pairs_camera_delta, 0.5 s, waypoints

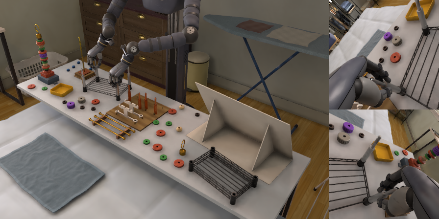R -414 -259 1933, 1 83 56, -90 26 -37, 8, tips 14 36 124, 23 58 125, 6 60 125, -10 41 61, -21 40 55. L -261 -138 1758, 1 83 56, 87 -29 41, 8, tips 17 -36 123, 24 -58 124, 7 -59 125, -10 -40 62, -21 -40 56. Base. Camera 982, 0 -82 -57

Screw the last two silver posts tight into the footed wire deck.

R: position x=+0 y=+1 z=+0 rotation rx=+0.5 ry=+34.4 rz=+23.9 grip=-8 thumb thumb_x=+1 thumb_y=+2 thumb_z=+0 index index_x=+0 index_y=-3 index_z=+0 middle middle_x=+0 middle_y=-1 middle_z=+0 ring ring_x=+0 ring_y=+1 ring_z=-5 little little_x=+0 little_y=+1 little_z=-3 | L: position x=+0 y=+1 z=-1 rotation rx=+0.1 ry=+34.6 rz=+24.0 grip=-8 thumb thumb_x=-1 thumb_y=-7 thumb_z=-2 index index_x=-1 index_y=+2 index_z=-1 middle middle_x=-1 middle_y=+5 middle_z=-2 ring ring_x=+0 ring_y=-1 ring_z=-4 little little_x=-1 little_y=-1 little_z=-4 | base forward=+0 left=+0 turn_left=+0.0
